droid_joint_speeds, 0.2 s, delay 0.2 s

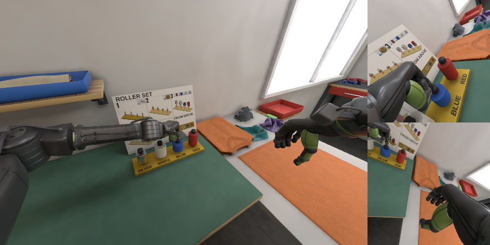R joints 88 76 -49 127 -93 96 -136, 378 -299 231, -1 0 -100, 100 9 -1, 49, tips 14 15 124, 21 79 125, 4 79 125, -13 80 122, -28 81 110. L joints 98 31 -103 98 43 -47 75, 603 34 104, 30 -17 -94, -90 28 -34, 0, tips 21 -44 80, 17 -48 125, 6 -44 75, -10 -41 66, -23 -38 60. Torso joints 351. Base. Head 0 32. Camera 110 0 494, 85 0 -52, 0 -100 0

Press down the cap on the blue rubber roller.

[0.00, 0.00, 0.00, 0.00, 0.00, 0.00, 0.00, 0.48, 0.000, 0.000, 0.000, 0.000, 0.000, 0.000, 0.000, 0.000, 0.000, 0.000, 0.000, 0.000, 0.000, 0.000, 0.000, -0.04, 0.00, 0.00, 0.00, -0.05, 0.01, 0.02, 1.00, 0.000, 0.000, 0.000, 0.000, 0.000, 0.000, 0.000, 0.000, 0.000, 0.000, 0.000, 0.000, 0.000, 0.000, 0.000, 0.000, 0.000, 0.000, 0.00, 0.00, 0.00]
